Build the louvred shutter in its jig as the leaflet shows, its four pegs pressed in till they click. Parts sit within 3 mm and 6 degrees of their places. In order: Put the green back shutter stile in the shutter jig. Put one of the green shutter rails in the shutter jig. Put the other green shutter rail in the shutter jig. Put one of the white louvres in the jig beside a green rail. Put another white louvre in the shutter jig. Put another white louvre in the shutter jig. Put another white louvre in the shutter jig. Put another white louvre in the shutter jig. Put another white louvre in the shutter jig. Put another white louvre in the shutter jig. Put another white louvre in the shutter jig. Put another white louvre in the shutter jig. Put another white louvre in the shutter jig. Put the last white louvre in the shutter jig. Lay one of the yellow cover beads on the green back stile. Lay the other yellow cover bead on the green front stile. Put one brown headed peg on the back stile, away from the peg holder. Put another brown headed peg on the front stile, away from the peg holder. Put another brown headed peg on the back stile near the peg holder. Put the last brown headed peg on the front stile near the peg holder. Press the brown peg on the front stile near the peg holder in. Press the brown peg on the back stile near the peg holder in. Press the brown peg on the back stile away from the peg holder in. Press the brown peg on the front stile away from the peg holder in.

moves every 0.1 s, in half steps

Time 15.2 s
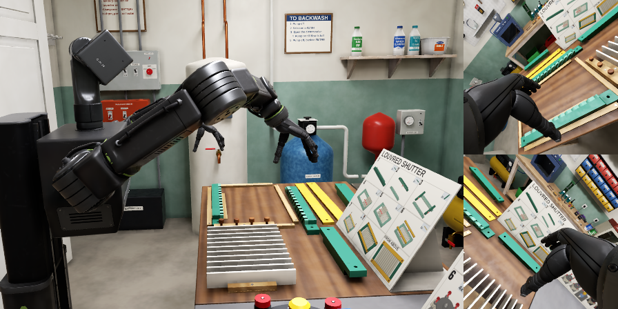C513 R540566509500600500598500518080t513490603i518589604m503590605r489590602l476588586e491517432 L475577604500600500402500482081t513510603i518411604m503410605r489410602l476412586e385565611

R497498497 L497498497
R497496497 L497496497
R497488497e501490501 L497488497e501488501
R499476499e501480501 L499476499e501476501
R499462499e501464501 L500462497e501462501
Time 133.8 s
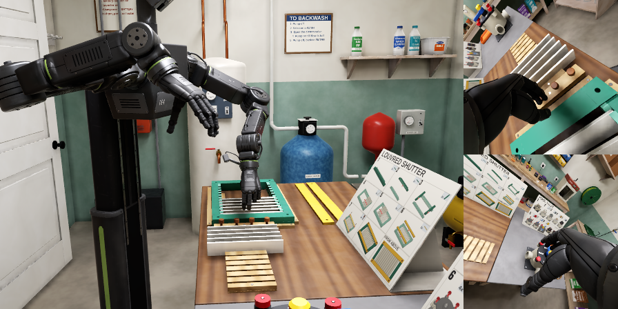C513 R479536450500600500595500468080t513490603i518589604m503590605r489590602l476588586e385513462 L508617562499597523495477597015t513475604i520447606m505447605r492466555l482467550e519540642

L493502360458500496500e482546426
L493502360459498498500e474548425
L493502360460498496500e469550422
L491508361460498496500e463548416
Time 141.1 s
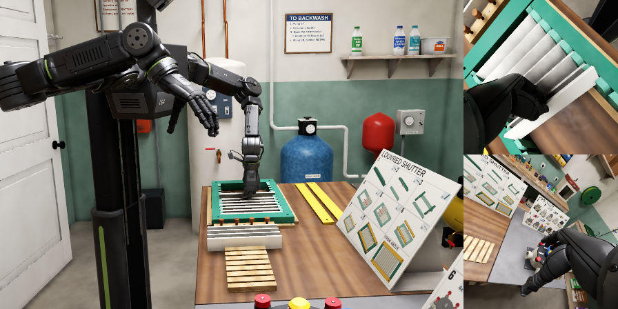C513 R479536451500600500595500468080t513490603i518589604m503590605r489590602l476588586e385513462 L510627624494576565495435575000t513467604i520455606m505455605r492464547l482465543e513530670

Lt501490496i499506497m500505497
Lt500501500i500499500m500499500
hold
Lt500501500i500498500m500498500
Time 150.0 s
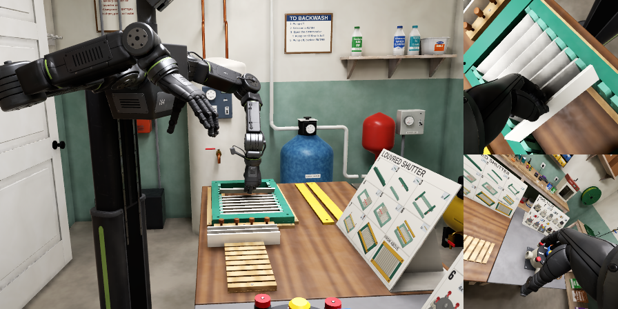C513 R479536451500600500595500468080t513490603i518589604m503590605r489590602l476588586e385513462 L511624628492575565497434575000t513468603i520456605m505456605r491465547l482465543e512527674

L494510508500502494500
L493514515500504494500
L491516522
L493514521500504497500
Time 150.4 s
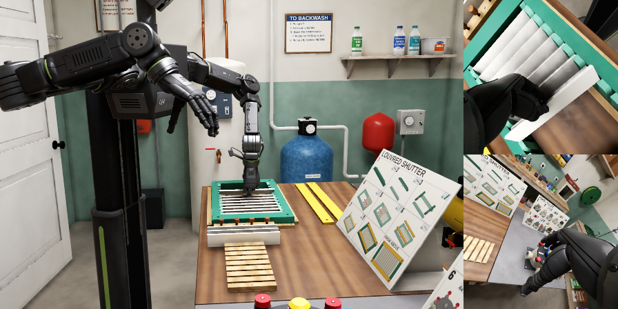C513 R479536451500600500595500468080t513490603i518589604m503590605r489590602l476588586e385513462 L510626630495575566497434575000t513468603i520456605m505456605r491465547l482465543e511527674

hold
Lt505464477i495520489r500499500
hold
hold
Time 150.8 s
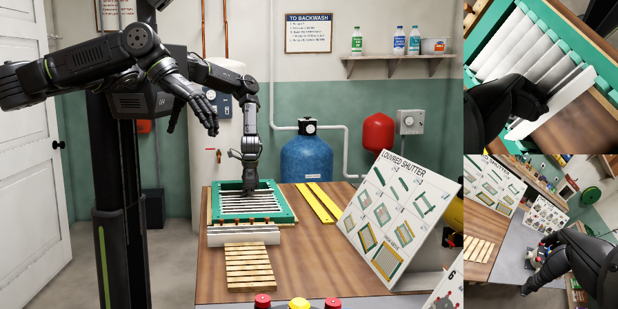C513 R479536451500600500595500468080t513490603i518589604m503590605r489590602l476588586e385513462 L510627632496575566497434575000t512468603i520456605m505456605r491464547l482465543e510528675

hold
hold
hold
L500498500
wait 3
L499500501t504472485i496516492m499514491
Lt501489497i499505498m500505498
Lt500501500i500499500m500499500
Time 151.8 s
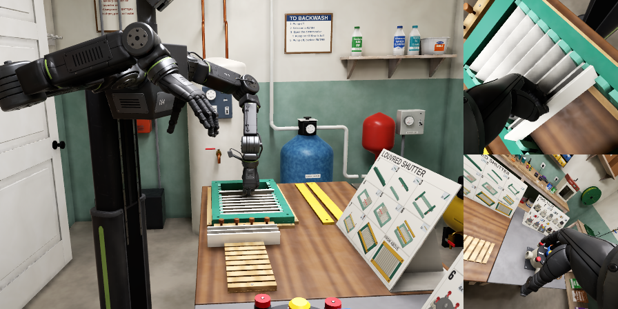C513 R479536451500600500595500468080t513490603i518589604m503590605r489590602l476588586e385513462 L510627632496575566497434575000t513469604i520455605m505456605r491464547l482465543e510528675

Lt500501500
Lt500501499i500498500m500498500
Lt500501500i500498500m500498500
Lt500504500i500494500m500494500r500501501l500500501
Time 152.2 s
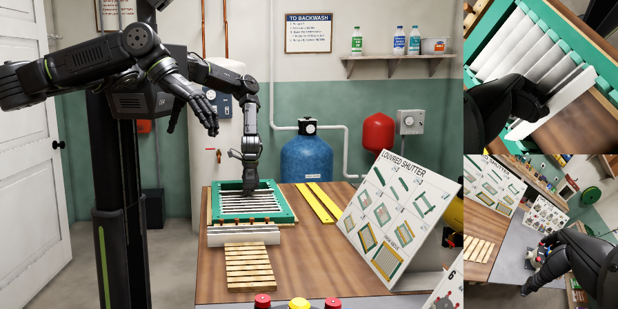C513 R479536451500600500595500468080t513490603i518589604m503590605r489590602l476588586e385513462 L510627632496575566497434575005t512471604i520453605m505453605r491464547l482465543e510528675

Lt500505500m500494500
Lt500503500r500502505l500502504
Li500496501m500495501r500501504l500501503
Ll501501505
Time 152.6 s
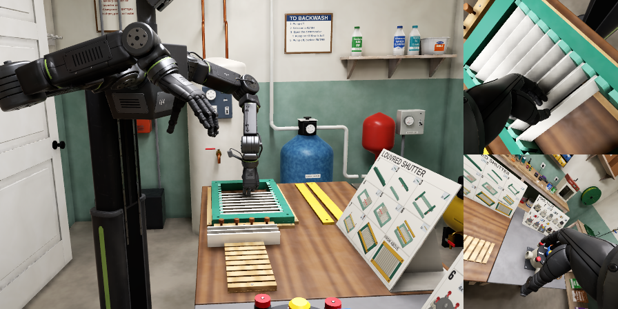C513 R479536451500600500595500468080t513490603i518589604m503590605r489590602l476588586e385513462 L510627632496575566497434575013t512475604i520449605m505449604r492466551l481466546e510528675

L499498504t500500501i500496501m500495502r500500502l501501503
L499494504
L499480504i500495501m501495502r500500502l500500501
L499464496499500501500i500496500l500500501
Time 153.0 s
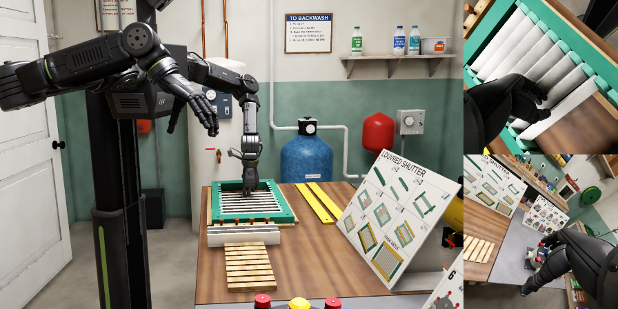C513 R479536451500600500595500468080t513490603i518589604m503590605r489590602l476588586e385513462 L510626632496575566497434575016t512475605i520446606m505446606r492466553l482467549e510527676

L496448467492500500500i500500499r500500502l500500501
L497444433483500500500m500502500
L495458399475498497500i500502500m499503499
L494476375468498498500r500500501
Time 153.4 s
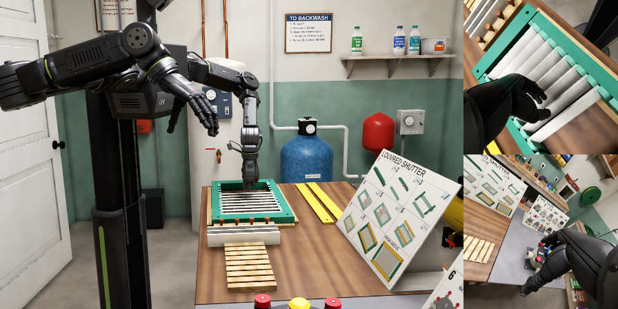C513 R479536451500600500595500468080t513490603i518589604m503590605r489590602l476588586e385513462 L510618623496580560497440580016t512475605i520446605m506446606r492466555l482467550e511525676

L493492363463498497500m500501499e529524444
L491498358462500498500
L491500358460500496500
L491500358460500496500
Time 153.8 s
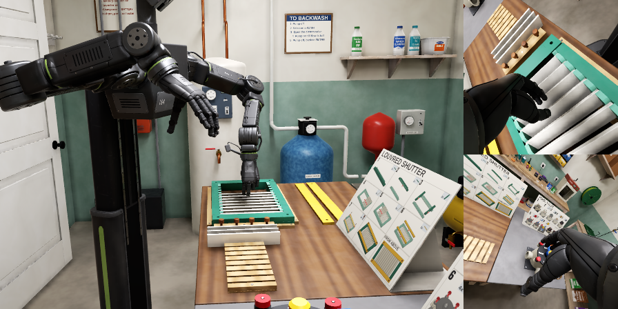C513 R479536450500600500595500468080t513490603i518589604m503590605r489590602l476588586e385513462 L509617603497589546495454589015t512475605i520447605m505447605r492466555l482467550e515529666

L491500358459498498500
L491500358459498498500
L491502358459498498500
L491502358460500496500e500550428
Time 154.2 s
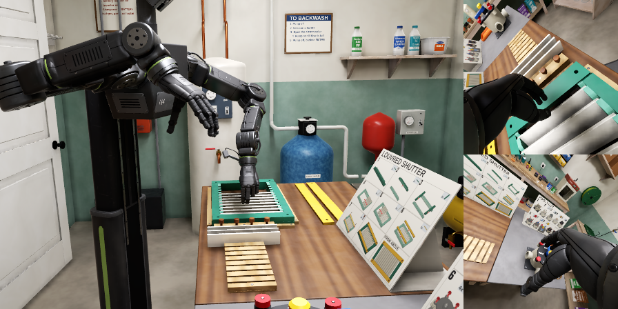C513 R479536451500600500595500468080t513490603i518589604m503590605r489590602l476588586e385513462 L508617576498597523494477597016t512475605i520447605m506447605r492466555l482467550e517537656

L491502358460500496500e496550426
L491502358459500495500e490552423
L491502358458498496500
L493508360460498496500
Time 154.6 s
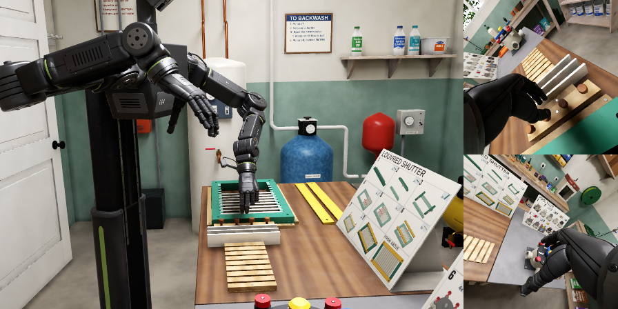C513 R479536450500600500595500468080t513490603i518589604m503590605r489590602l476588586e385513462 L506618552500600502494498600016t512475605i520447605m506447605r492466555l482467550e516545644

L491522370469498497500
L492538385477500497500
L494550422
L497554456493500498500
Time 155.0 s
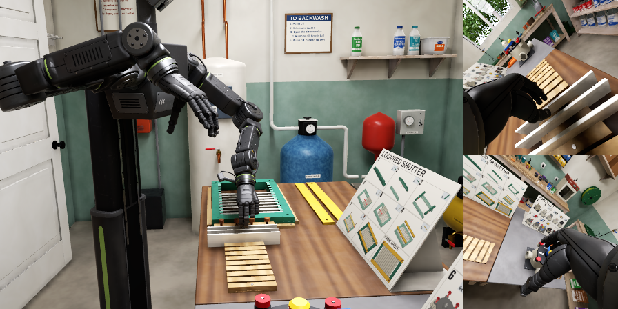C513 R479536450500600500595500468080t513490603i518589604m503590605r489590602l476588586e385513462 L505623532500599488494512599016t512475605i520447605m506447605r492466555l482467550e511553630

L497540486
L499522499
hold
hold
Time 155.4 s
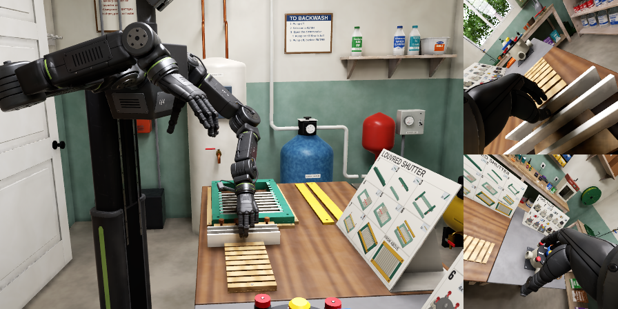C513 R479536451500600500595500468080t513490603i518589604m503590605r489590602l476588586e385513462 L505628530501599486494514599016t512475605i520447605m506447605r492466555l482467550e509556627

hold
Lt500496500i500503500m500502500
Lt500494500i500505500m500505500
Lt500494500i500505500
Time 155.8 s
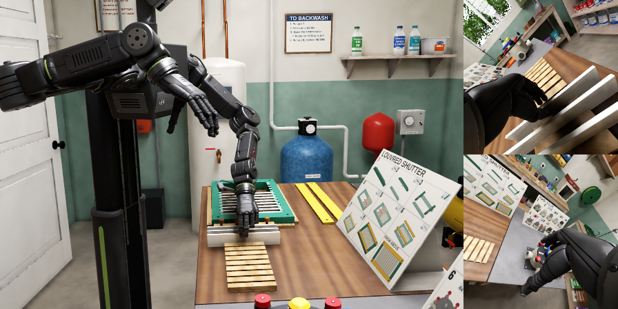C513 R479536450500600500595500468080t513490603i518589604m503590605r489590602l476588586e385513462 L505628530501599486494514599011t512472605i520449606m506449605r492466555l482467550e509556627

Lt500494500i500506500m500505500
Lt500494500i500506500m500505500
Lt500499500i500506500m500505500
Lt501490496i499505498m499504498
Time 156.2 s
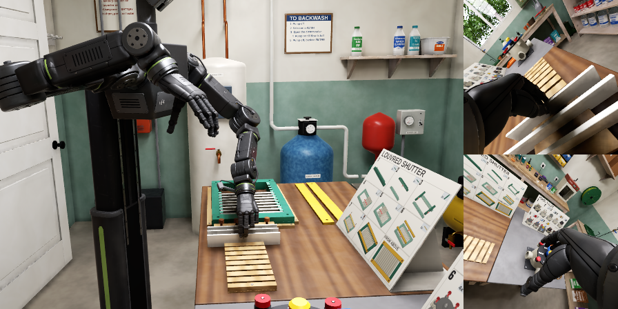C513 R479536451500600500595500468080t513490603i518589604m503590605r489590602l476588586e385513462 L505628530501599486494514599003t512469606i520454606m506453606r492466555l482467550e509556627

Lt503473487i497512494m499510494r500500498l500500498
Lt506460475i496517490m498515489l501500498
Lt507459472i495520488m498518488r500500497
L499494501t507460473i495521488m498519488l501499498
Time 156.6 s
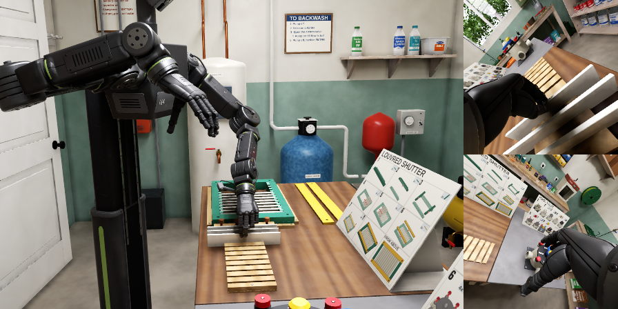C513 R479536450500600500595500468080t513490603i518589604m503590605r489590602l476588586e385513462 L505628530501599486493514599000t512466604i519454605m506454605r492466553l482467548e509556627

L499474501t507461474r500500498
L499448504r500500498l500500498
L498416513503500500500r500500498l500500498
L501398530507500502500e543446533
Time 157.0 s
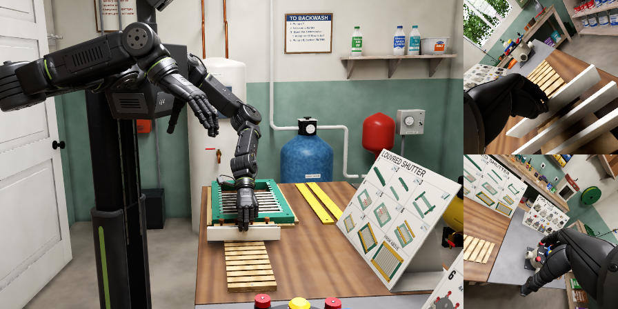C513 R479536450500600500595500468080t513490603i518589604m503590605r489590602l476588586e385513462 L505621530501599487493514599000t512466604i521454605m505454605r492466551l482467546e511554629

L503416567518500502500i494521489r500500498l500500498e546436547
L505450603528500503500e541436560
L506482630537500503500e533440568
L507498643540500504500r500499498l500499499e524444571
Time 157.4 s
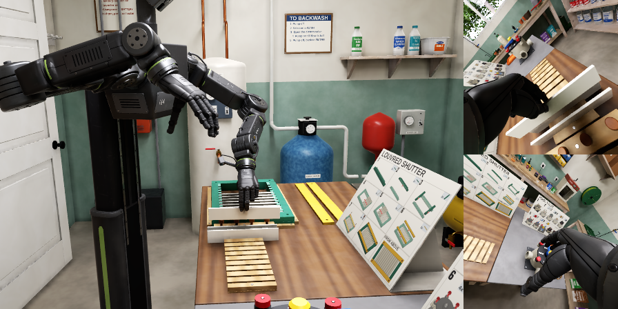C513 R479536450500600500595500468080t513490603i518589604m503590605r489590602l476588586e385513462 L506611544500600499493501600000t512466604i520454605m505454605r492466549l482467544e517544638

L507504646542500504500
L506506647542500504500
L506506647542502504500
L506506647542502504500
